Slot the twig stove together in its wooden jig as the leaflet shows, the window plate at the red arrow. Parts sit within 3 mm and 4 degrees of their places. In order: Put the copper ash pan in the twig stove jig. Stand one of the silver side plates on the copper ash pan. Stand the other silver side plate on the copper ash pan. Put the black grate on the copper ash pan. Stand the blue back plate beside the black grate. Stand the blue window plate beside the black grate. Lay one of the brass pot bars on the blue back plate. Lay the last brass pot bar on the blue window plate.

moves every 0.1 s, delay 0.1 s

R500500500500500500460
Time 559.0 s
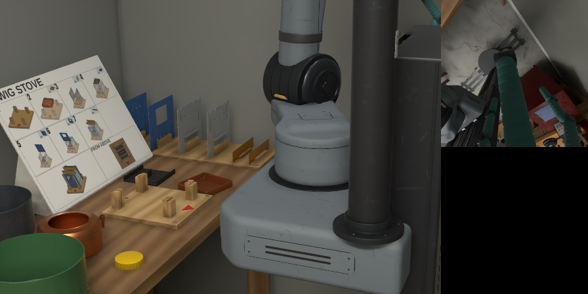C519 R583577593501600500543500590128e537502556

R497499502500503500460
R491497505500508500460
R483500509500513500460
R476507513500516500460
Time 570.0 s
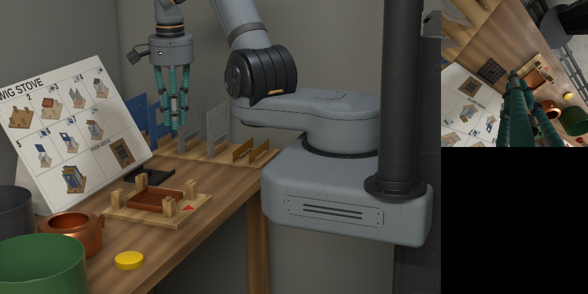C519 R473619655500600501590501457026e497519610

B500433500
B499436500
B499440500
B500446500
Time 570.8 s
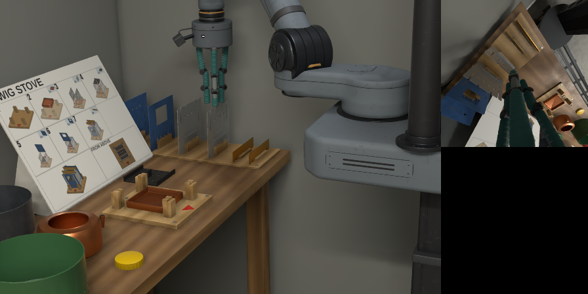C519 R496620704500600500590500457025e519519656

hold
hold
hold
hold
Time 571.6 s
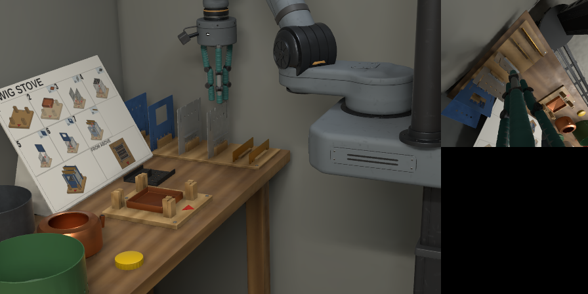C519 R498619708500600500590500457026e521519661

R500509502
R499518504
R499521503
R499518501
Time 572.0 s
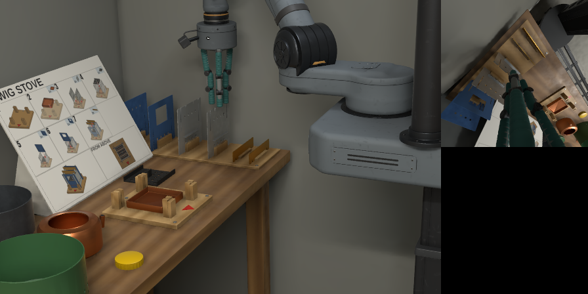C519 R498623709500600500590500457026e520521662

R500511499
hold
hold
hold
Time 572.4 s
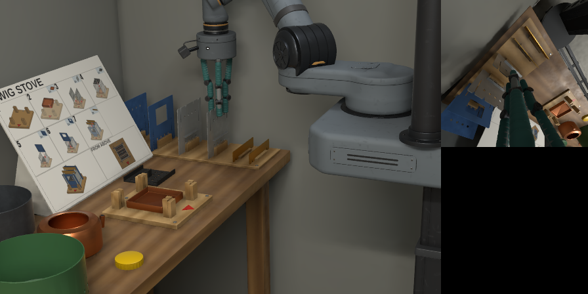C519 R497628709500600500590500457026e519523664

R500500500500500500474
hold
hold
hold
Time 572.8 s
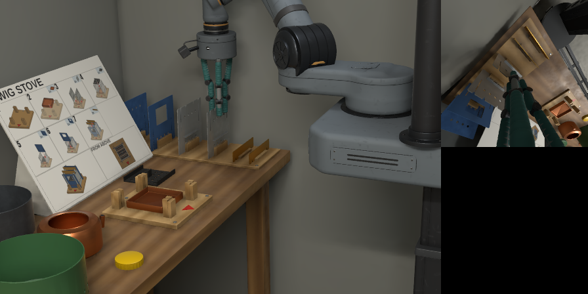C519 R497628709500600500590500457018e519523664

hold
hold
hold
hold
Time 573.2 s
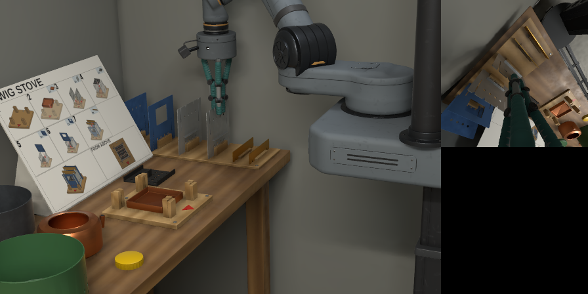C519 R497628709500600500590500457007e519523664

hold
hold
hold
hold
R500488500
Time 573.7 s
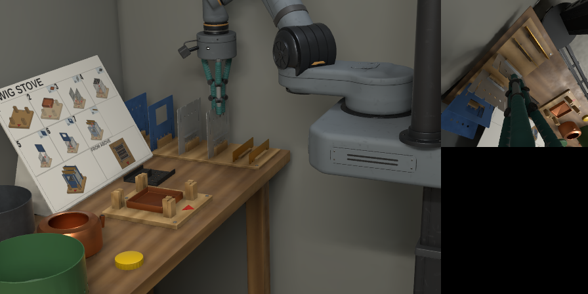C519 R497628709500600500590501457006e519523664

R500477499500499500500
R497473492501495500500
R493476483500490500500
R488481472500485500500
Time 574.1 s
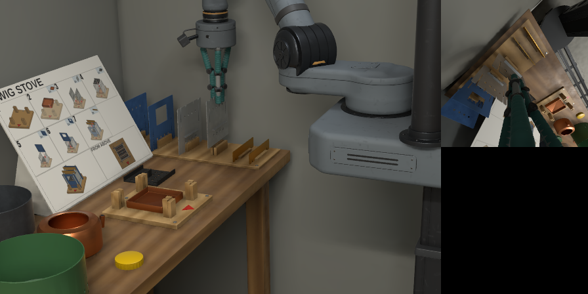C519 R497621708499600501591501460006e521520660

R485486466500482499500
R484489461500481499500
R483491460499482500500
R483493459499482500500
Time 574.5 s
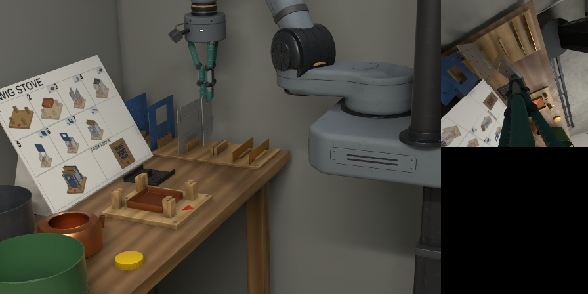C519 R490614692500600502599501487006e519514649

R483494459499481500500
R483495458499481500500
R482495458499482499500
R482495458500482499500
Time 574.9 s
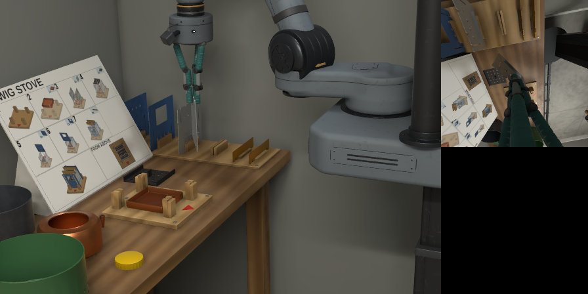C519 R482611674499600501599501516006e518510637

R482495458500482500500
R483495457499481500500
R483495457499481500500
R482496458499482500500
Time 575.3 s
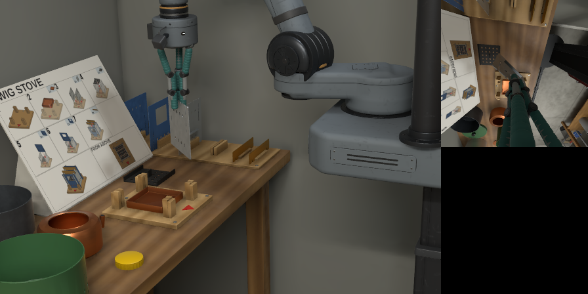C519 R474609656500600501590500543006e516508625

R482496458499482500500
R482496458500481501500
R483497458500481501500
R483499459499482500500
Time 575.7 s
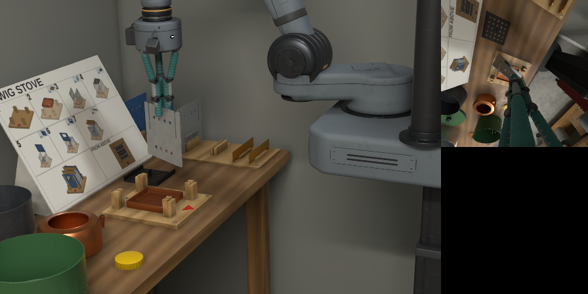C519 R466608637499600501575500566006e514507616

R483501460499482500500
R483503461500482500500
R485505463500483501500
R489509472499486501500
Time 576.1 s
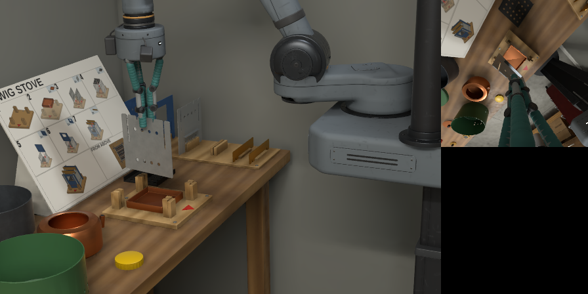C519 R458609620500600501554499584006e510508608

R493512483499490500500
R497508493499495500500
hold
R501499500
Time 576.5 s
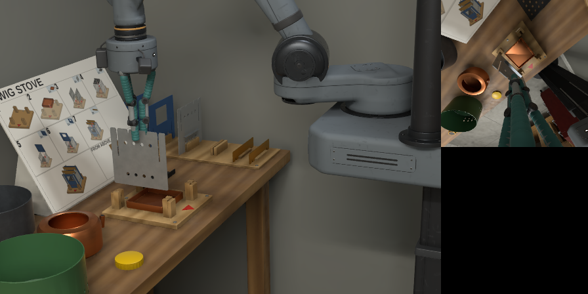C519 R455613613500600500543500590006e506510604

hold
R500501500
R500505500
R501510500
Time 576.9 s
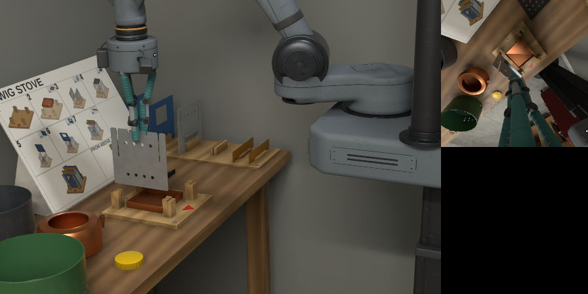C519 R456613613499600500544501590006e506510604

R501511500
R501510500501500500500
R501511500
R500512500
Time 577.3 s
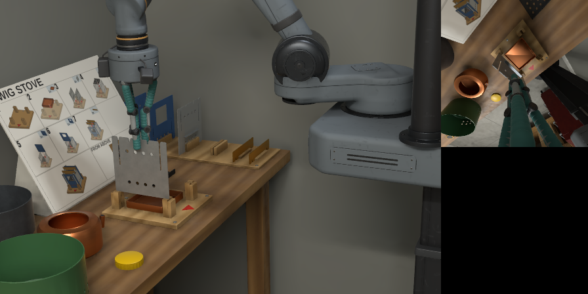C519 R456618613500600500544500590006e504511604

R500515500
R500517500
R500515500
R500510500500500500500
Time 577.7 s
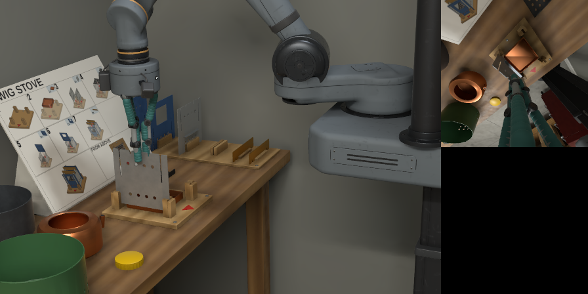C519 R456625613500600500543500590006e501513605

hold
hold
R500500500
hold
R500499500
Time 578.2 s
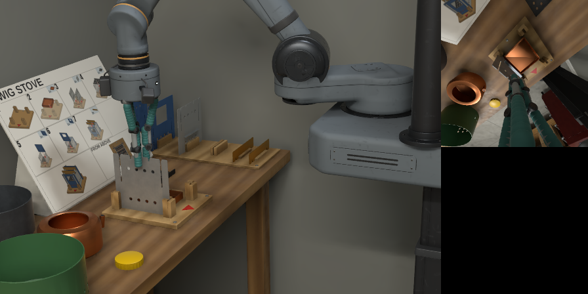C519 R456627613500600500543500590006e499514605

hold
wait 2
R500500500500500500515
hold
hold
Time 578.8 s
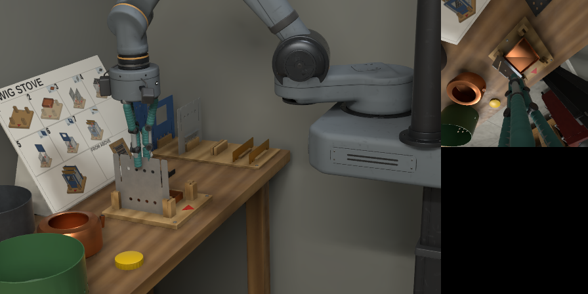C519 R456627613500600500543500590011e499514605

hold
hold
hold
R500488500500500500504
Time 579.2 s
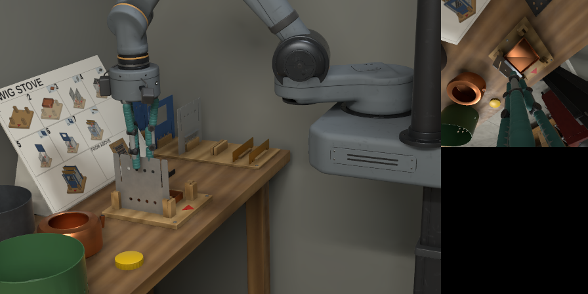C519 R456627613500600500543500590021e499514605

R501477502500501500500
R502474509500505500500
R504477519500511500500
R506484530500516499500
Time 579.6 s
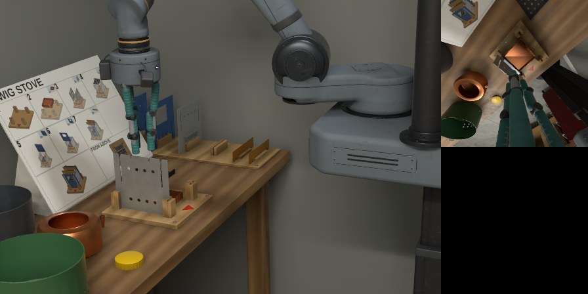C519 R456618616499600501548500588025e504511605

R507490538500518499500
R508494543500518500500
R509496544500518500500
R509497544500519500500
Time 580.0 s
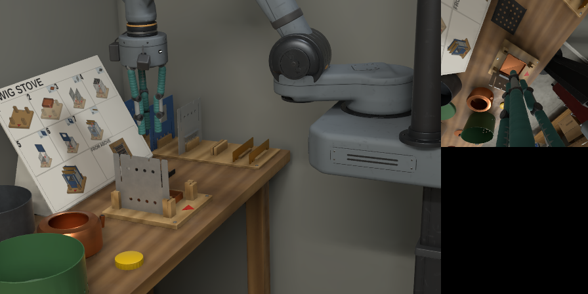C519 R460614632500600500569500572025e507510613

R509498545500519500500
R509499545500518500500
R509499546500518500500
R509499546501519500500
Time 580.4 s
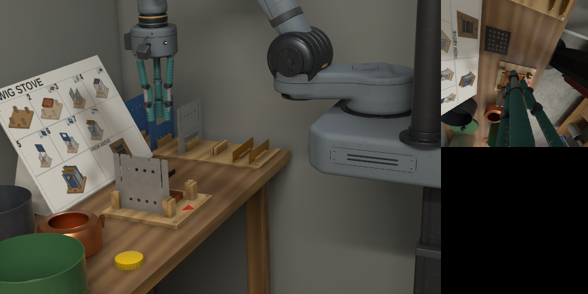C519 R464613652500600500587500550025e509511624

R509499546501519500500
R509499546500518500500
R509500546500518500500
R509500546501518500500
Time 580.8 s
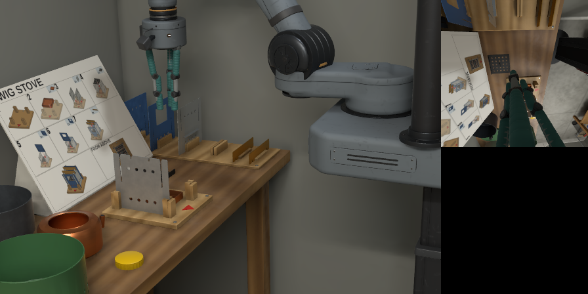C519 R468612669500600500596500527025e509513636

R509500546501518500500
R509500545500519500500
R509501545500519500500
R508503545501518500500
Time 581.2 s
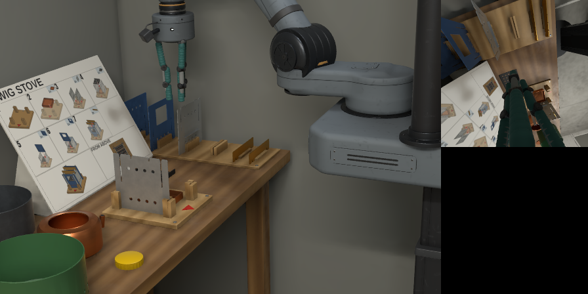C519 R473612692500600499600500495025e510518649

R508504545501518501500
R508507543501518501500
R508510540501517500500
R506513530501514500500
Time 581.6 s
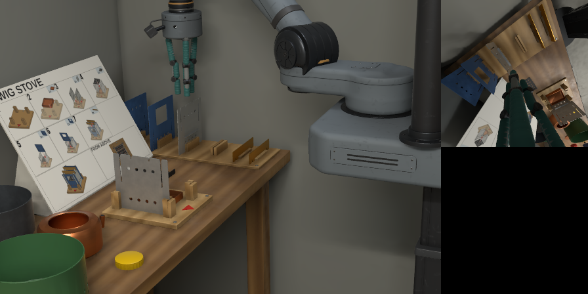C519 R477615711500600500595500468025e510526663

R503514519501510501500
R501509508
R500502502501501500500
hold
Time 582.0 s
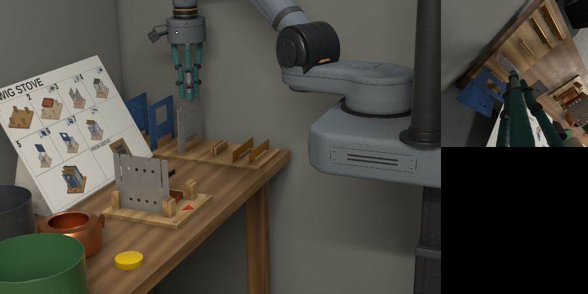C519 R478619718500600500590500457025e511532670

hold
R500509502
R499518502500500501500
R499521502
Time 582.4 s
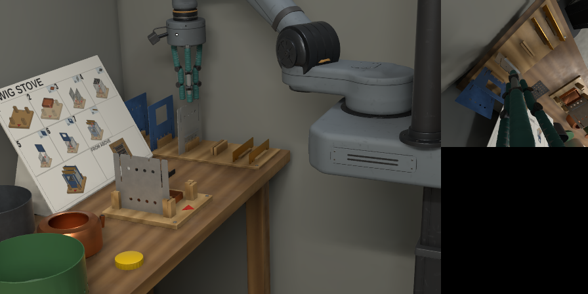C519 R478622718500600500590500456025e510533671

R500518501
R500510500
R500503499
R500500500
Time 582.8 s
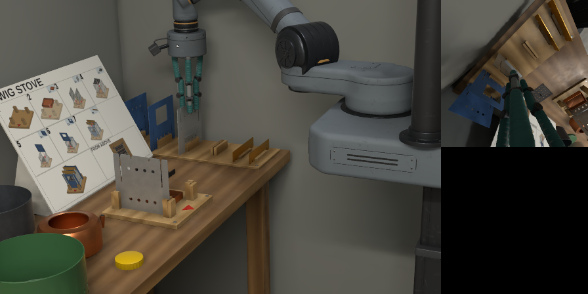C519 R478628719499600500590501457025e509536672

hold
R500500500500500500475
hold
R500500500
hold
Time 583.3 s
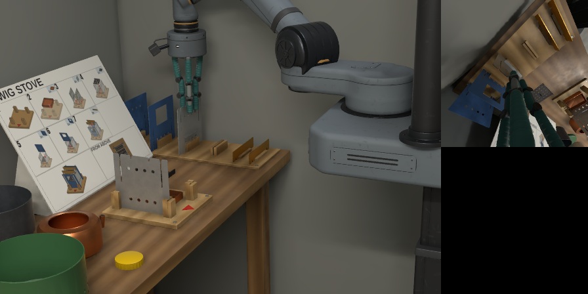C519 R478628719499600500590501457019e509536672

hold
hold
hold
hold
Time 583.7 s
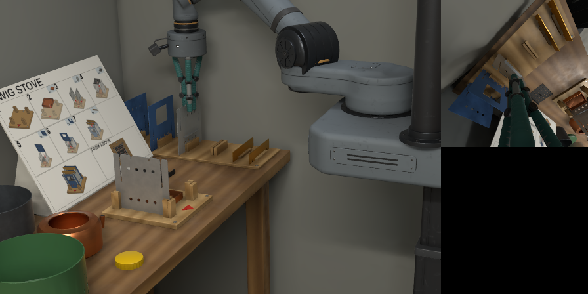C519 R478628719499600500590501457007e509536672

hold
hold
R500488500
R500477499500501500500
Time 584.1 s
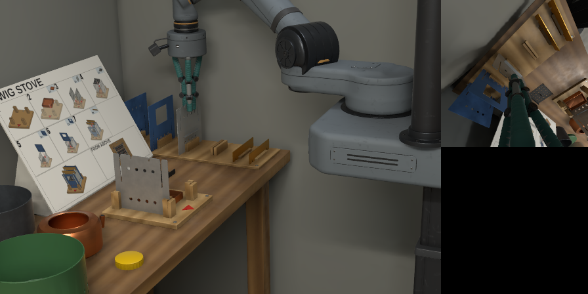C519 R478628719499600500590501457006e509536672

R500473494500505500500
R498477485500510500500
R496482476500515500500
R496486470500518499500
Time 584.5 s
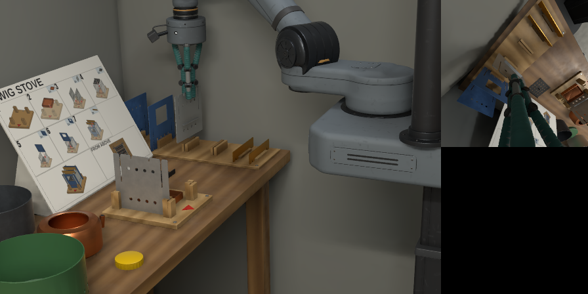C519 R478618716499600500586501450006e511530668

R496489466499518499500
R496491465499518500500
R495493464500519500500
R495493464500519499500
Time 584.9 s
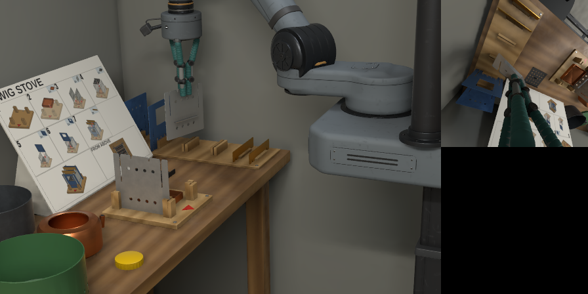C519 R476614702499600500570501428006e510523656

R495494463499518499500
R496494463499518499500
R496495463499518499500
R495495462500518500500
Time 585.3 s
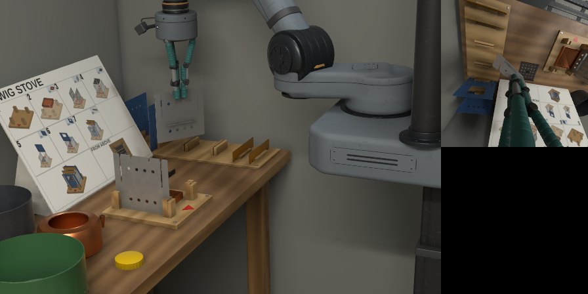C519 R474611688499600501550501413006e510518643

R495495462500519500500
R495495462499519499500
R495496462499518499500
R495497463500518499500
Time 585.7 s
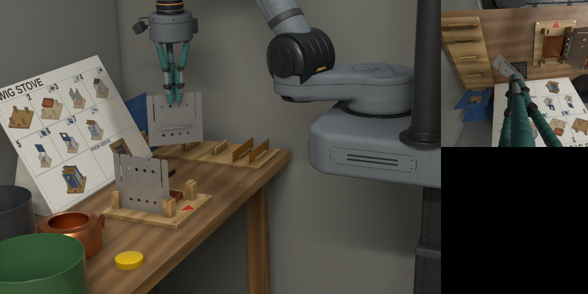C519 R471609669499600501520501402006e510514630

R496497463500518500500
R496498463500519500500
R496499464499519500500
R495500465499518499500
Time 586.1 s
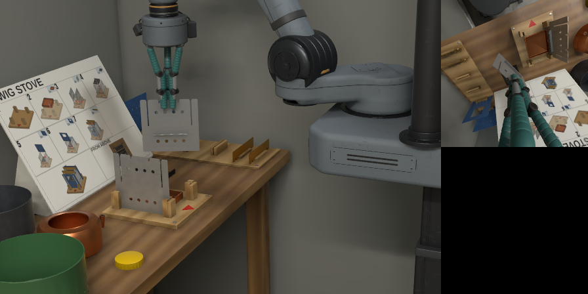C519 R469608655499600501496501400006e511511618

R495503466499518499500
R496506468500517500500
R497509476500514500500
R498510485500510500500
